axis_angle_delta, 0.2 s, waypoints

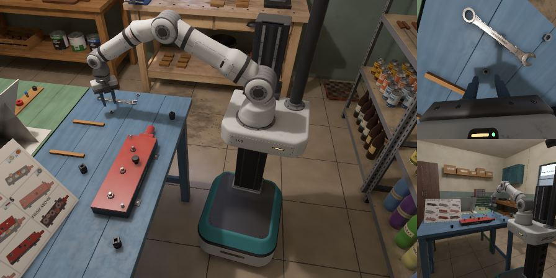R 69 -687 62, 0 1 -100, -70 71 0, 36. Base. Camera 1042 67 898, -70 -19 -68, -27 96 1

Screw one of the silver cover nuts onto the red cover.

position: -0.1 -0.1 -0.2; rotation: -0.89 0.44 -0.08 0.4
base: 0.0 0.0 0.0
